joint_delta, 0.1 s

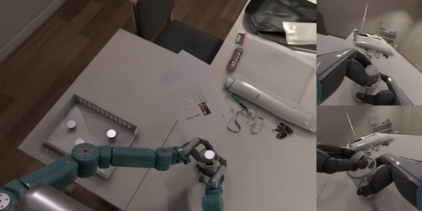R joints 36 36 -37 89 17 -31 97, 654 -208 51, 46 68 -57, 83 -56 0, 73, tips 15 3 125, 21 90 125, 4 92 125. L joints 76 -8 -86 51 12 -28 132, 656 -201 120, 20 -83 -52, -97 -23 0, 29, tips 15 -23 124, 21 -67 125, 4 -67 125. Torso joints 238. Camera 108 -198 1303, 47 21 -86, 48 -88 5

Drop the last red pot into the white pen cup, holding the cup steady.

R500500500500500500500485t499511500i500493501m500496500 L500501500501500499500486t500497500i500502500m500501500
